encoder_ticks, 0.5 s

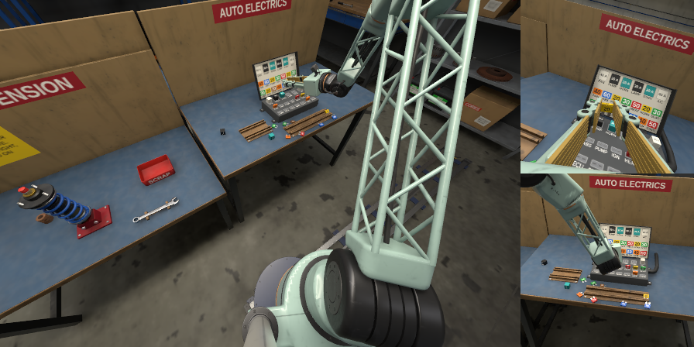R joints 17 51 101 115 55 19, 1045 -54 1061, 77 54 -34, 61 -78 13, 28. Torso joints 166. Base. Camera 51 203 1585, 57 -5 -82, -9 -100 0
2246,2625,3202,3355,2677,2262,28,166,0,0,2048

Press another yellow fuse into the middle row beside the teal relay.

2250,2757,3212,3538,2837,2182,18,166,0,0,2048
